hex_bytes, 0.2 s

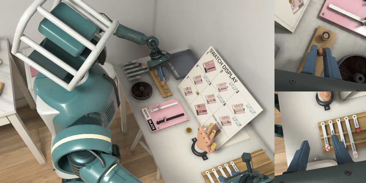R 338 958 368, -19 84 50, 93 0 36, 44. L 143 1070 958, 31 83 -45, -84 2 -54, 14. Base. Camera 1930, 0 78 63, 100 0 0

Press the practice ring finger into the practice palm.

8008008008008008009A78597FD77A800800800FFF800800800
